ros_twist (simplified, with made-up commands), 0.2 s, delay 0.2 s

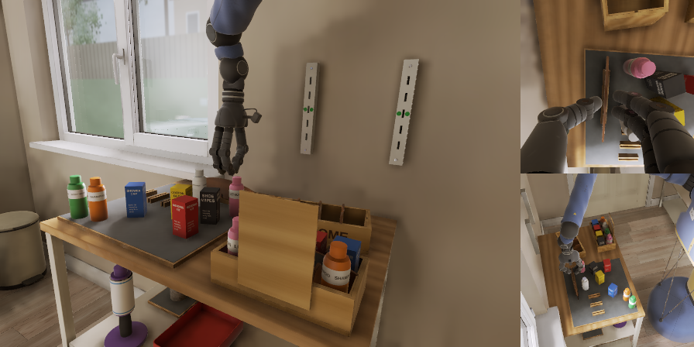R 827 -61 122, -4 0 -100, -100 0 4, 17, tips 0 -20 177, 15 19 178, -15 19 178. Base. Camera 178 -525 300, 85 48 -24, 50 -87 4

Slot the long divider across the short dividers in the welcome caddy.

twist: {linear: {x: 0.000, y: -0.001, z: -0.005}, angular: {x: 0.00, y: 0.00, z: 0.00}}
gripper: {position: 0.017}
thumb: {thumb_x: 0.000, thumb_y: 0.000, thumb_z: 0.000}
index: {index_x: 0.000, index_y: 0.000, index_z: 0.000}
middle: {middle_x: 0.000, middle_y: 0.000, middle_z: 0.000}
cmd_vel: {linear: {x: 0.000, y: 0.000}, angular: {z: 0.00}}
